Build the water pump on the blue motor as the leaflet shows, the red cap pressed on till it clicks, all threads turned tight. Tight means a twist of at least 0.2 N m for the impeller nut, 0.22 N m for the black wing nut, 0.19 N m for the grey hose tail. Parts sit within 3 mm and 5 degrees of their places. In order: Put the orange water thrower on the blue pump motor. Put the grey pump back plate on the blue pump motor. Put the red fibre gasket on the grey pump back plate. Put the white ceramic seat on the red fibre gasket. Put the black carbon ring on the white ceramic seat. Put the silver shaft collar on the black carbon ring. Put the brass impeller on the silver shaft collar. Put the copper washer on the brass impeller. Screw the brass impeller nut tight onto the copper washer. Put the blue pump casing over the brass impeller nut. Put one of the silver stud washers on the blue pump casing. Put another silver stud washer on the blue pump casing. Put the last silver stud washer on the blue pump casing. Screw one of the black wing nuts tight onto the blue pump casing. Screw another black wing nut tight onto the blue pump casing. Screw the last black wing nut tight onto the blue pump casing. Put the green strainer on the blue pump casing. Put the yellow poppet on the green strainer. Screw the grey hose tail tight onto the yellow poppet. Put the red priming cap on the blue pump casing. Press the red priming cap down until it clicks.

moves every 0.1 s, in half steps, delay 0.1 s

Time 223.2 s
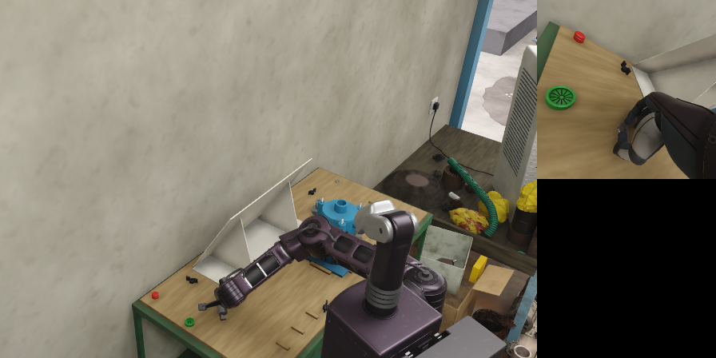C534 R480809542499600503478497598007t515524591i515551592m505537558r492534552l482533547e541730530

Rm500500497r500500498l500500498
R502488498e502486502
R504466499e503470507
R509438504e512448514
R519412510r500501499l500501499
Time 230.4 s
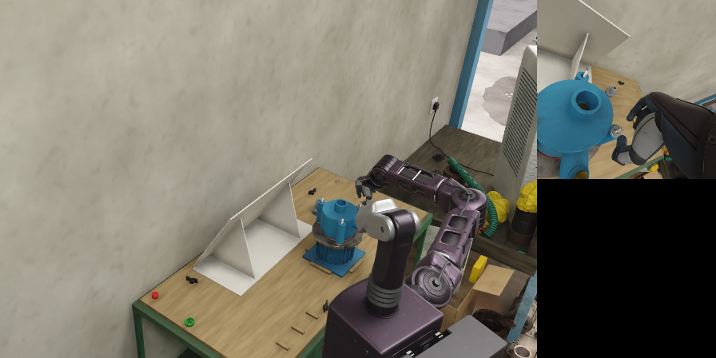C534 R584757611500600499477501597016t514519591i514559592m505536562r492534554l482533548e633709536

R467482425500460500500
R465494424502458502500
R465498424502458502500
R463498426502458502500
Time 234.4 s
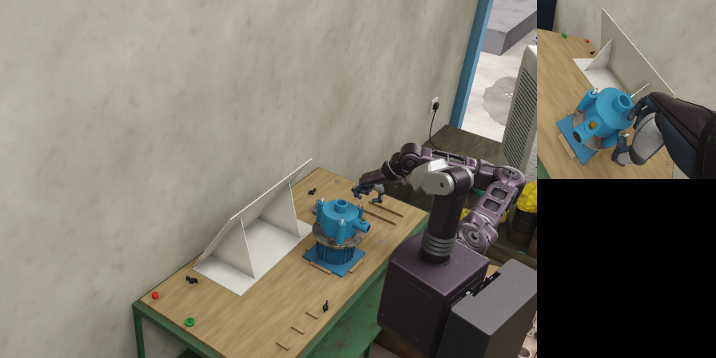C534 R587752606498600501406497534017t514518591i514560592m505536562r492534555l482533550e671715574

B511435519
B510435518
B511435518
B511437518
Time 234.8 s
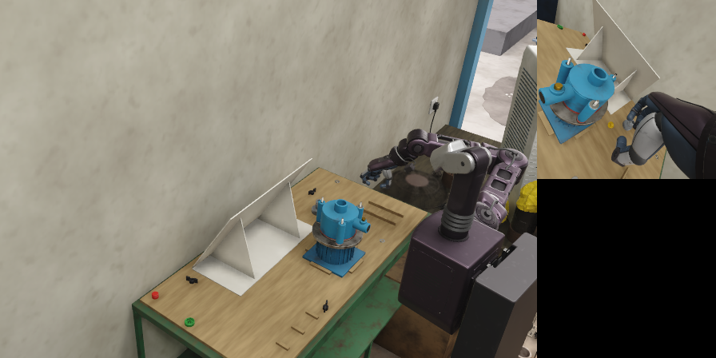C534 R596752626498600501404497529017t514518591i514560592m505536562r492534555l482533550e682715598

B510438518
B510439517
B510441517
B509444516
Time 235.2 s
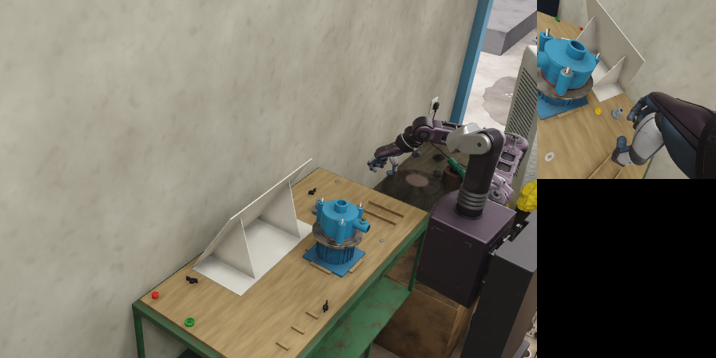C534 R605752646498600501403497524017t514518591i514560592m505536562r492534555l482533550e692715623

B508448515
B508451514
B508454513
B507459512
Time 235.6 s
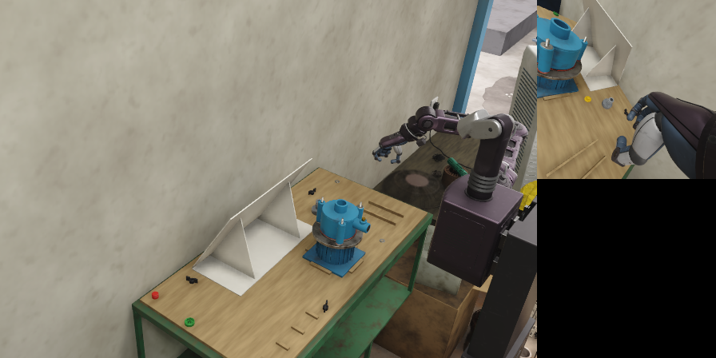C534 R611752663497600501402497520017t514518591i514560592m505536562r492534555l482533550e699715644

B506463510
B505469509
B504474507
B503479506
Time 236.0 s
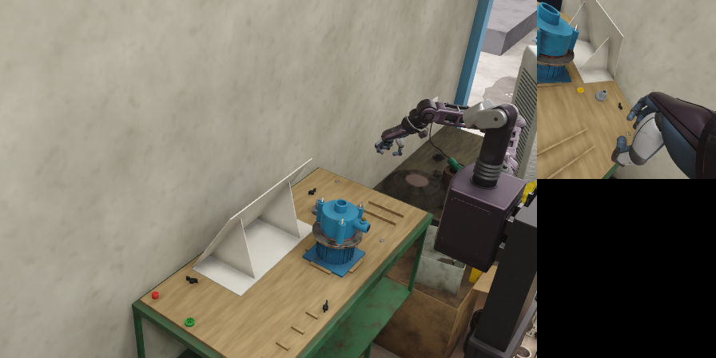C534 R615752675497600500402497517017t514518591i514560592m505536562r492534555l482533550e703715659

B502484504
B501490503
hold
hold
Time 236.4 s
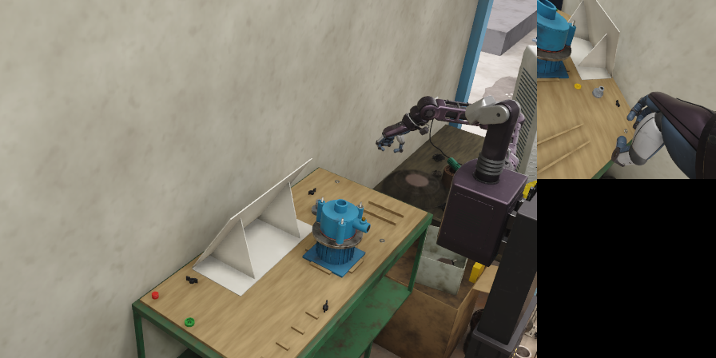C534 R616752679497600500401497516017t514518591i514560592m505536562r492534555l482533550e705715666

hold
R497514481500492500500
R496532467500482500500
R494550446500472500500
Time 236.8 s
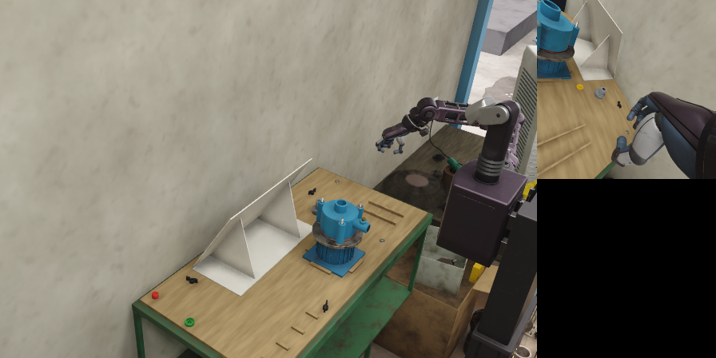C534 R616754677497600500401497513017t514518591i514560592m505536562r492534555l482533550e706715666

R491562429500466500500
R488568421500462500500
R487570418500460500500
R489570419498460500500
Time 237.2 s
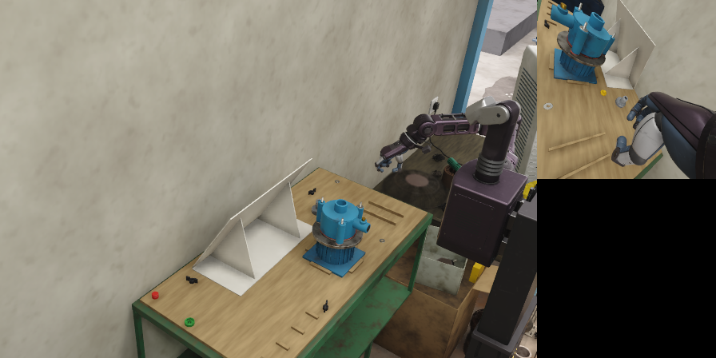C534 R614766664498600500401498489017t514518591i514560592m505536562r492534555l482533550e704717667

R489570419498460500500
R489572419500460502500
R489572419500460502500e446506516
R488570421500462500500
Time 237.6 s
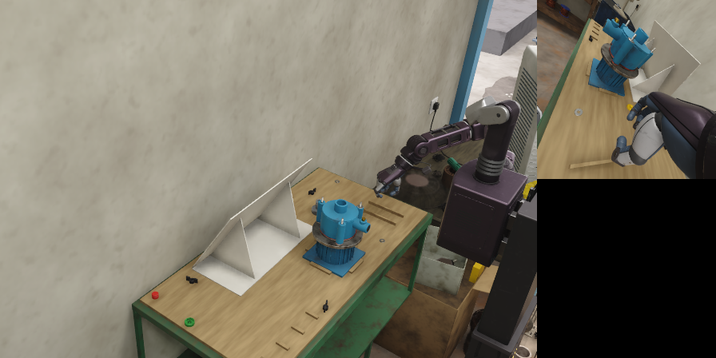C534 R612781648497600499408497462017t514518591i514560592m505536562r492534555l482533550e697718670

R488566422500462500500
R491560429500466500500
R493552442500470500500
R494540454500478500500
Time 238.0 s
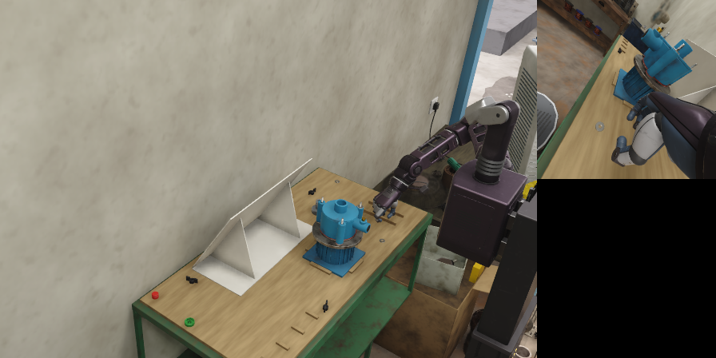C534 R610794633498600499420497440017t514518591i514560592m505536562r492534555l482533550e684721673

R494528466498484500500
R498514479
R500506492500496500500
R501500496
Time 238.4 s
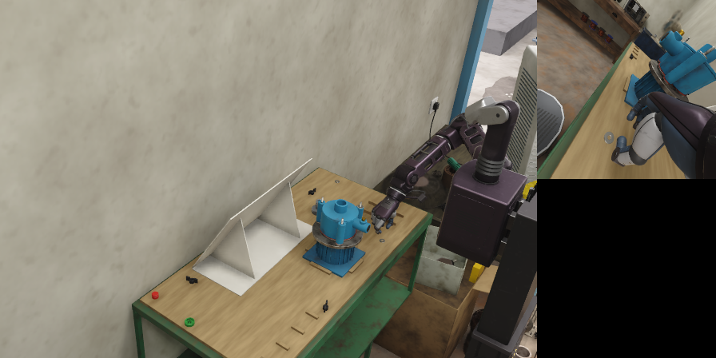C534 R609799628498600498426497433017t514518591i514560592m505536562r492534555l482533550e676724674

hold
hold
R500516498
R500534500e498526498
R502544500
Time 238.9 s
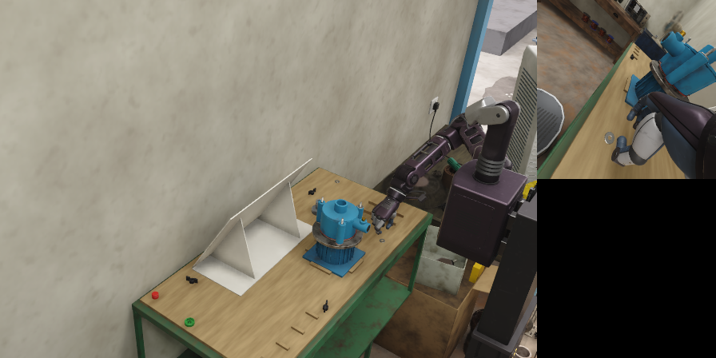C534 R609800628498600498426497432017t514518591i514560592m505536562r492534555l482533550e676724674

R502542500
R500534498
R499524496
R498512498
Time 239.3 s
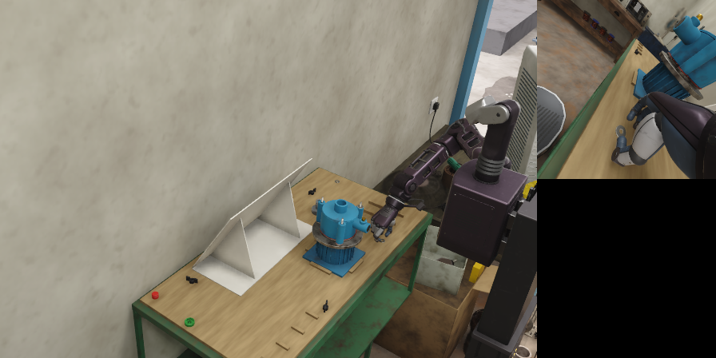C534 R610808628498600498426497432017t514518591i514560592m505536562r492534555l482533550e675730674

hold
hold
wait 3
R502500498
hold
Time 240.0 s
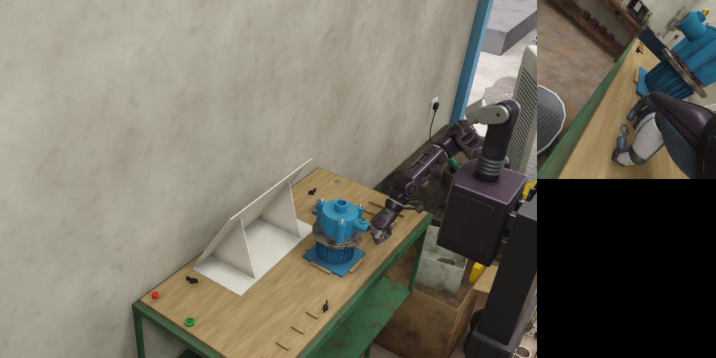C534 R610809628498600498426497432017t514518591i514560592m505536562r492534555l482533550e674730674

hold
hold
Rt501505500i501495500
hold
Ri500495500
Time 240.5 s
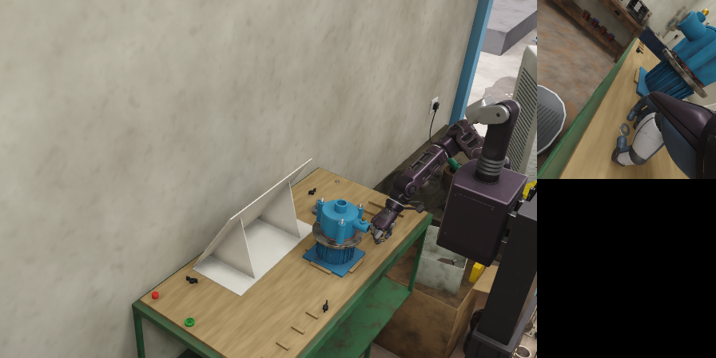C534 R610810628498600498426497432016t514519591i514559592m505536562r492534555l482533550e674730674

Rt500502500i500495500
Rt500502500i500495500
Rt500502500i501495500
Rt500503500i501495500
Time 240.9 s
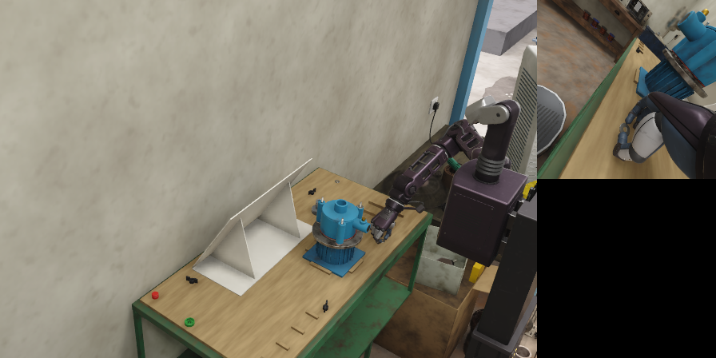C534 R610810628498600498426497432008t514524591i515552592m505536562r492534555l482533550e674730674

Rt500501499i500498499
Rt500503498i501496497m500500498r500500498l501500498
Rm500500497
Rt500505498i501494497r500500497
Rm500500497l500500498
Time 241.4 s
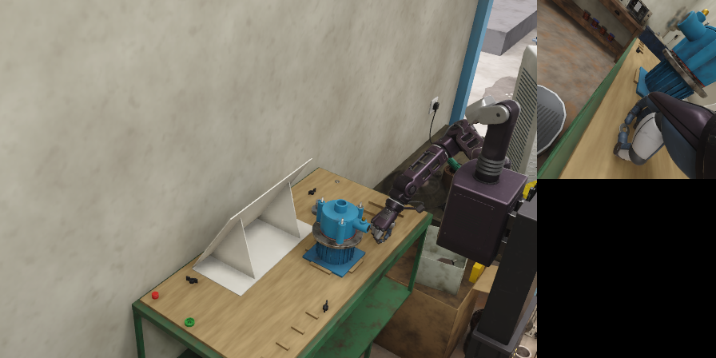C534 R610810628498600498426497432007t515524591i515552592m505536560r492534553l482533548e674730674

Rr500500498
Rm500500497r499500498l500500498
R498500498
Rm500500498r500500498l500501498
R498488498
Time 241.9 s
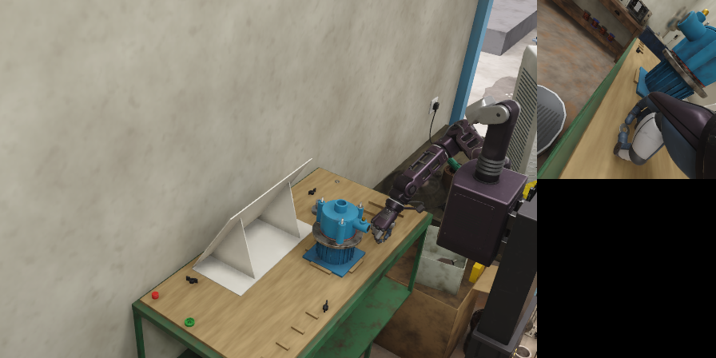C534 R610809628498600498426497432007t514524591i515552592m505536556r491534551l482533545e674730674

R496466497
R491438496m500501499r500501499l500501499
R481416494
R471402492500498500500
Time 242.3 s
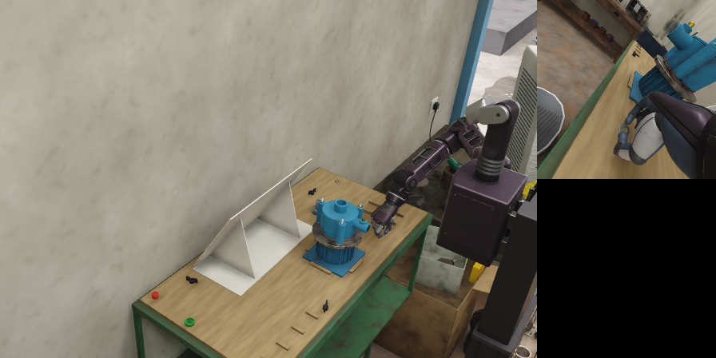C534 R609801628498600498426497432008t514524591i515552592m505537555r492535549l482535544e676727674

R463398491500496500500
R461396491500496500500
R461394491500496500500e480444500
R459396490
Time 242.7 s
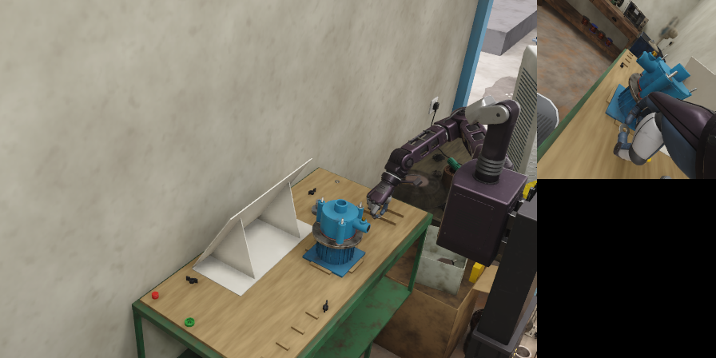C534 R602780627498600498428497431008t514524591i515552592m505537554r492535549l482535544e674719674

R455398490500496500500
R441410487500496500500
R421428485500494500500
R406448482500492500500
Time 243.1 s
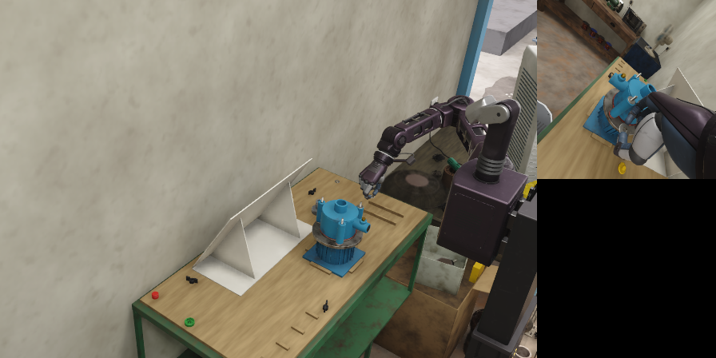C534 R592761625498600498430497429008t514524591i515552592m505537554r492535549l482535544e667709674

R396462480500490500500e402480478
R396474478500492500500e402488471
R394484480500492502500e404500468
R402492480500492502500e409510465
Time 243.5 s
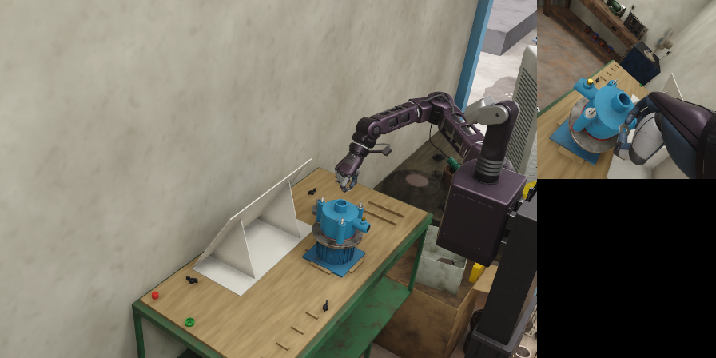C534 R571754621499600498434497425008t514524591i515552592m505537554r492535549l482535544e647704669

R414500484500492502500e421514465
R432502485
R447502488502496502500
R467502492
